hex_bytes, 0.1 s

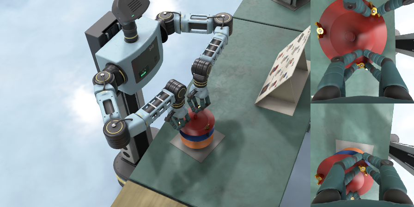R -63 1326 1046, -3 100 -4, -84 0 54, 0, tips 18 -6 131, 19 7 131, -19 15 131, -19 -13 131. L 28 1322 1130, -14 97 -18, -79 0 61, 0, tips 18 8 130, 19 -7 130, -19 -15 132, -19 15 131. Base. Camera 2292, -9 74 66, 99 13 0

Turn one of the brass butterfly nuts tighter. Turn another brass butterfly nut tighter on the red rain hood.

800800800800800800FFF8008008008008008008008008008008008007FE7D87F988E7FD5BAD868008138078007E38068007EA805800813806800800800
